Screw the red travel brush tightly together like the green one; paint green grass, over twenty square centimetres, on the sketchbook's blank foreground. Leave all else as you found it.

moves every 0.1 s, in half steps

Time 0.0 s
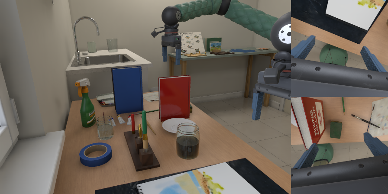C519 R526545516500600500457500590110e617473604 L574561369500600500457500590110e669523287

R503496500 L503498500
B501498500
B502493499
B503486499
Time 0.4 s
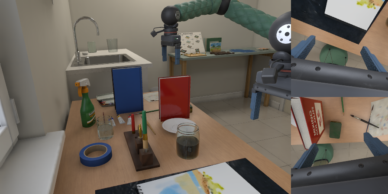C519 R525544517500600500457500590110e616473605 L573561370500600500457500590110e668523288

B505479499
B508472498
B510465497
B511460497
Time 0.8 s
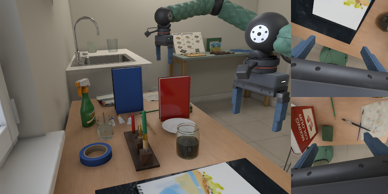C519 R517545529500600500458500591110e609474615 L564561381500600500458500591110e659523297

B512455497
B513451496
B514447496
B515444496
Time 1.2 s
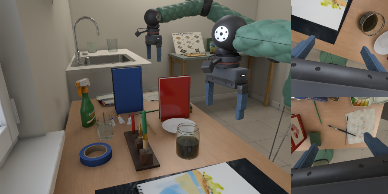C519 R504545548500600500459500591110e598474632 L549561400500600500459500591110e644523314

B515442496
B515441495
B516441495
B515444496
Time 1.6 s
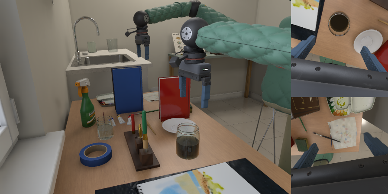C519 R488545571500600500460500592110e584474653 L532561422500600500460500592110e626523334

B514445496
B513449496
B513452496
B512457497
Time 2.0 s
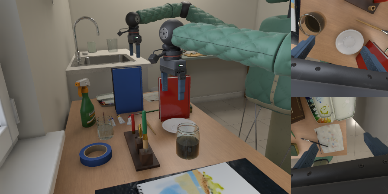C519 R475545590500600500461500592110e571473672 L517561441500600500461500592110e610523353

B510462498
R504496498 B509468498
L504496498 B507475498
B505481498
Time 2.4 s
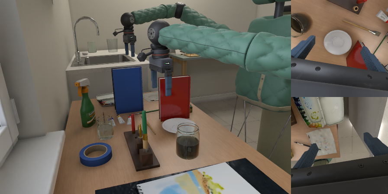C519 R467545601500600500462500592110e563473684 L508561452500600500461500592110e600523364

B503488499
hold
hold
hold
